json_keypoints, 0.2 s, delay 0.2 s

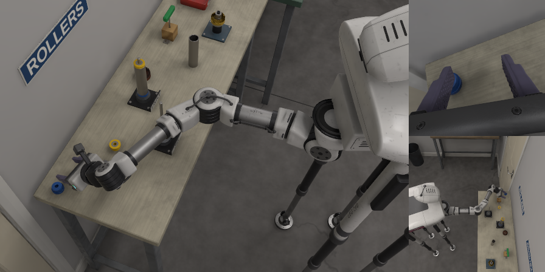R 1010 10 58, 70 -42 -58, -53 -85 -1, 64. Base. Camera 653 649 1224, -5 -55 -84, -100 3 4
{"arm": {"points": [926.8, 60.2, 127.6, 1032.6, 45.4, 58.6, 988.3, -26.3, 57.5]}, "base": [0.0, 0.0, 0.000]}

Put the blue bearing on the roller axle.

{"arm": {"points": [919.7, 87.8, 133.6, 1026.6, 86.7, 64.6, 991.9, 9.9, 63.5]}, "base": [-0.1, -0.3, 0.000]}
